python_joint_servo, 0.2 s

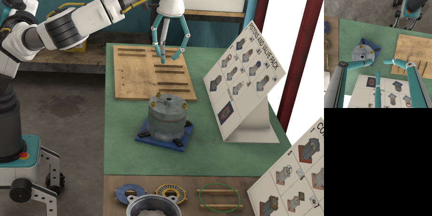R joints 158 52 -115 67 -70 116 125, 603 -393 241, 0 0 -100, 39 92 0, 40, tips 0 -26 199, 23 13 199, -23 13 199. Torso joints 124. Base. Camera 353 -1747 908, 16 83 -53, 99 -13 9
arm.servo_j([2.762, 0.915, -2.000, 1.162, -1.224, 2.016, 2.188])
arm.gripper.move(0.040)
arm.move_thumb(0.000, -0.026, 0.199)
arm.move_index(0.023, 0.013, 0.199)
arm.move_middle(-0.023, 0.013, 0.199)
torso.move(0.124)
base.move(0.000, 0.000, 0.000)

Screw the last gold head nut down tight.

finish()
